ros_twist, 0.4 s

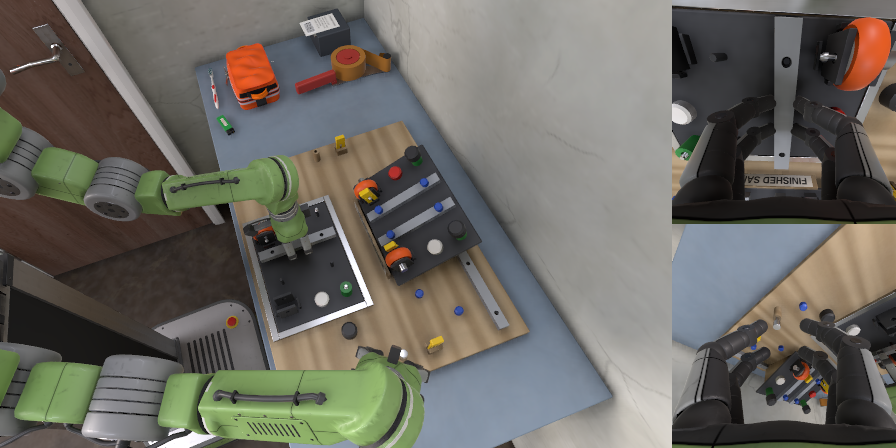R 537 -322 165, 21 23 -95, -75 66 0, 35, tips 18 -25 146, 18 26 146, -18 25 147, -18 -25 146. L 465 25 57, 0 0 -100, 0 100 0, 16, tips 18 16 145, 18 -16 145, -18 -16 145, -18 15 145. Base. Camera 468 -405 856, 11 48 -87, 93 -35 -8

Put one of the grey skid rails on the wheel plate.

right_twist: {linear: {x: 0.000, y: 0.000, z: 0.000}, angular: {x: 0.00, y: 0.00, z: 0.00}}
right_gripper: {position: 0.035}
right_thumb: {thumb_x: 0.000, thumb_y: 0.000, thumb_z: 0.000}
right_index: {index_x: 0.000, index_y: 0.000, index_z: 0.000}
right_middle: {middle_x: 0.000, middle_y: 0.000, middle_z: 0.000}
right_ring: {ring_x: 0.000, ring_y: 0.000, ring_z: 0.000}
left_twist: {linear: {x: 0.000, y: 0.000, z: -0.040}, angular: {x: 0.00, y: 0.00, z: 0.00}}
left_gripper: {position: 0.001}
left_thumb: {thumb_x: 0.000, thumb_y: 0.000, thumb_z: 0.000}
left_index: {index_x: 0.000, index_y: 0.000, index_z: 0.000}
left_middle: {middle_x: 0.000, middle_y: 0.000, middle_z: 0.000}
left_ring: {ring_x: 0.000, ring_y: 0.000, ring_z: 0.000}
cmd_vel: {linear: {x: 0.000, y: 0.000}, angular: {z: 0.000}}
